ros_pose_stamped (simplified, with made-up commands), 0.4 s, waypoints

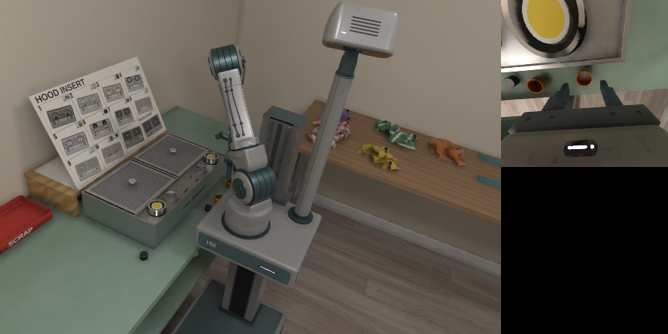R -257 -198 912, 0 0 -100, -100 0 0, 60. Base. Camera 967 265 1834, -79 -25 -56, -40 90 16
pose: {position: {x: -0.2571, y: -0.1976, z: 0.9121}, orientation: {x: 0.707, y: -0.707, z: 0.001, w: 0.000}}
gripper: {position: 0.0597}
base: {forward: 0.0000, left: 0.0000, turn_left: 0.000}

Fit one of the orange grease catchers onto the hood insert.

pose: {position: {x: -0.2570, y: -0.1973, z: 0.8790}, orientation: {x: 0.704, y: -0.710, z: 0.005, w: 0.002}}
base: {forward: -0.0001, left: 0.0000, turn_left: 0.000}
